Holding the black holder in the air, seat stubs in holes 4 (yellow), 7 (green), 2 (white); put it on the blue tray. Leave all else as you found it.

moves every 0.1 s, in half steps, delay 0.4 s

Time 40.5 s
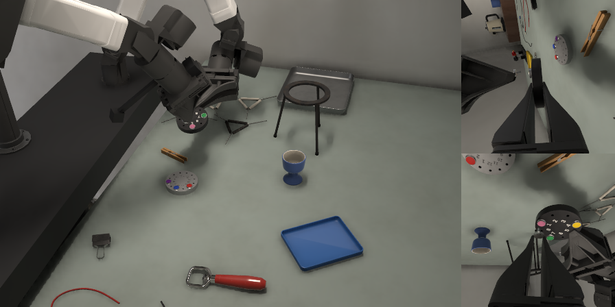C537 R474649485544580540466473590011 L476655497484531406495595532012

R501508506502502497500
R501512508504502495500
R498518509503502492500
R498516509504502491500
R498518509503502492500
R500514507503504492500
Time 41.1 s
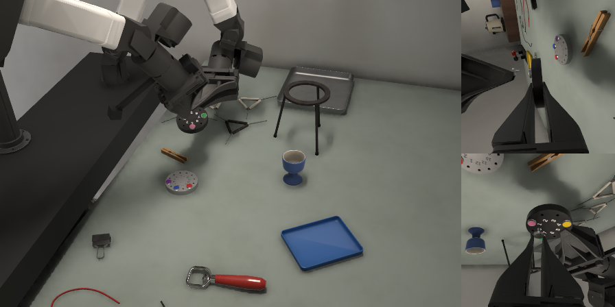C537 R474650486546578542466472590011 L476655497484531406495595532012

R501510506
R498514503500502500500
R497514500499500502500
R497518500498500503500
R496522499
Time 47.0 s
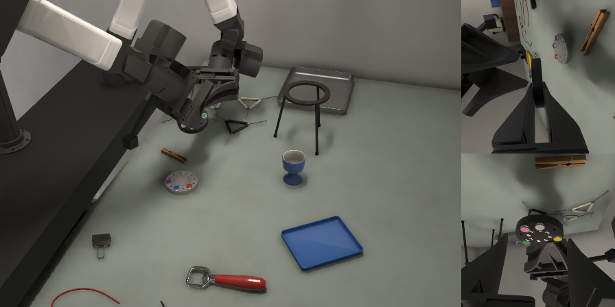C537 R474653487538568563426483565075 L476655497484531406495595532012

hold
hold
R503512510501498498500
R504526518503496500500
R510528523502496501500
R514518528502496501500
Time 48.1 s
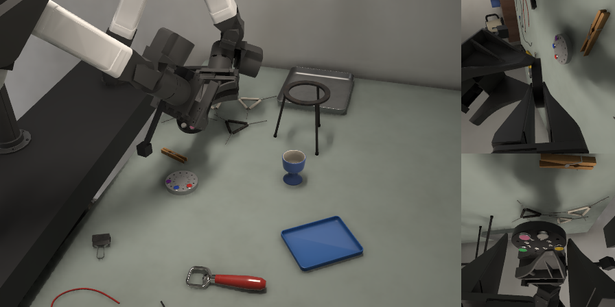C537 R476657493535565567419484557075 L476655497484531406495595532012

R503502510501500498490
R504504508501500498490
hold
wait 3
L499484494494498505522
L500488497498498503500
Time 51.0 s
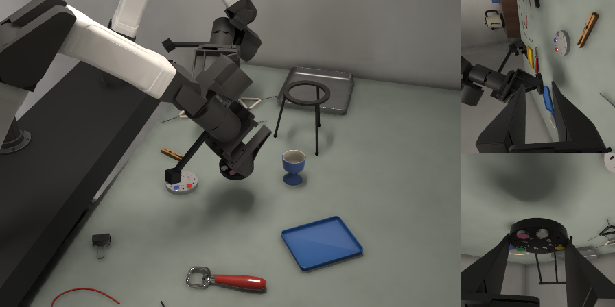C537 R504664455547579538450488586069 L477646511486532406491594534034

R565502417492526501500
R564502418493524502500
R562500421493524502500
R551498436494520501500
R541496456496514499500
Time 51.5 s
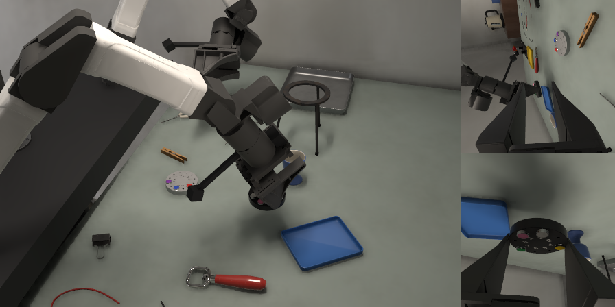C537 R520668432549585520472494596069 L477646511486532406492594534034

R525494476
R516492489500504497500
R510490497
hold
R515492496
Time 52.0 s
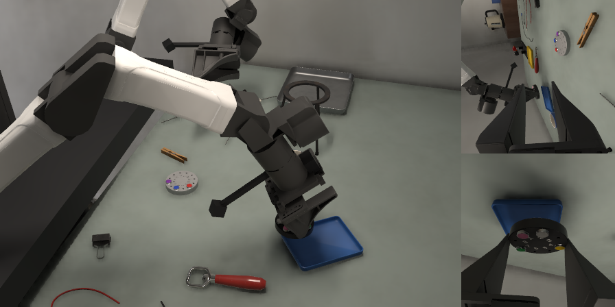C537 R527669421548587511482497598069 L477646511486532406492594534034

R528502499
R544510501499502494500
R557516501
R563518500500502493500
R556520499
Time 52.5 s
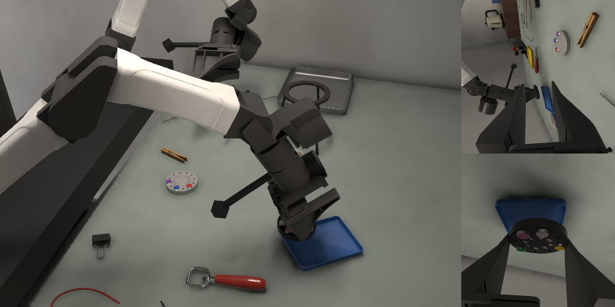C537 R530670421548587511483497599069 L477646511486532406492594534034

R541522498499502494500
R526522499
R515516496
R509510494
R502514497
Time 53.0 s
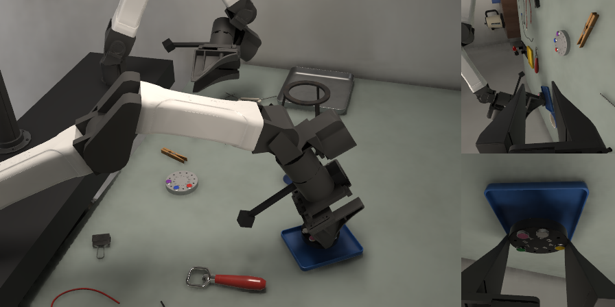C537 R540677421549586510484498599069 L477646511486532406492594534034

R504508495
hold
hold
R502508494498502499510
hold
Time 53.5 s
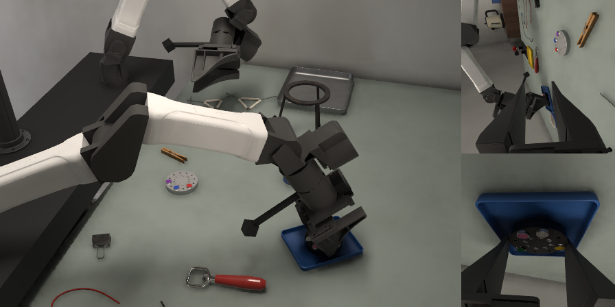C537 R541680422551585510484498599069 L477646511486532406492594534034

hold
R501504496500500500500
R502500497
R501486498
R500470497
R492460494
R489446494
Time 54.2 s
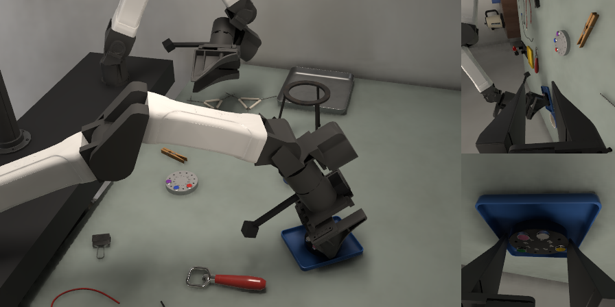C537 R541681421551585510484498599075 L477646511486532406492594534034

R475428494
R460420490
R448424486
R451432488
R458448489
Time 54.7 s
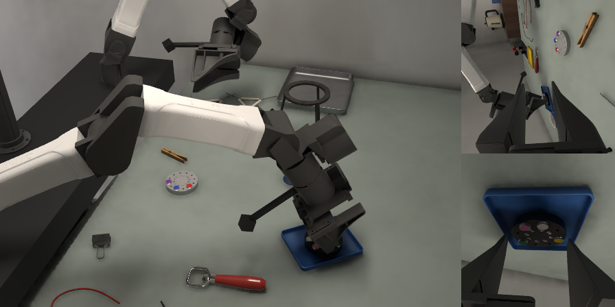C537 R539674421551586510484498599075 L477646511486532406492594534034

R467464490
R480480493
hold
hold
hold
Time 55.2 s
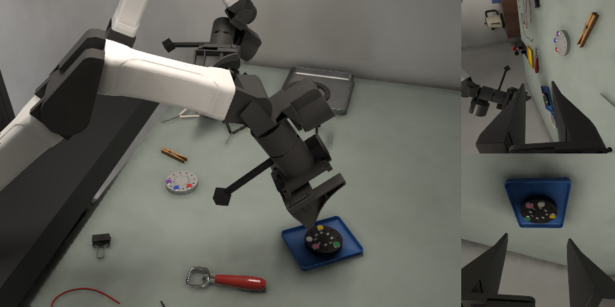C537 R528658419551585510484498599075 L477646511486532406492594534034

hold
hold
hold
hold
hold
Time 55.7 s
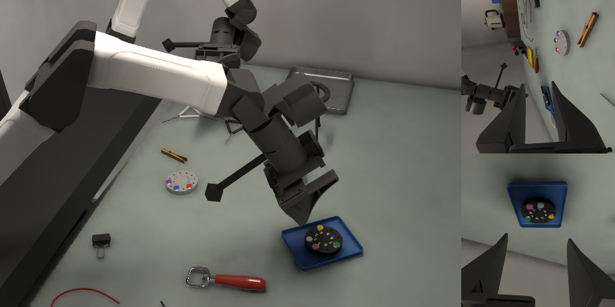C537 R526657418551586510484498599075 L477646511486532406492594534034

hold
hold
hold
hold
hold
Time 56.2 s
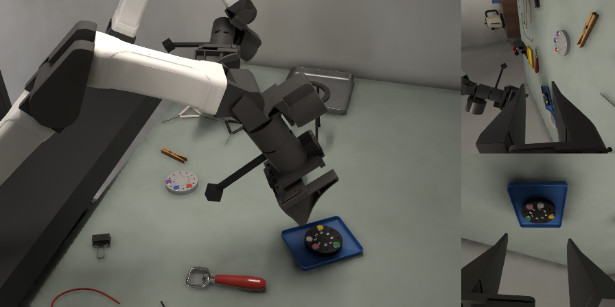C537 R526657418551586510484498599075 L477646511486532406492594534034

done
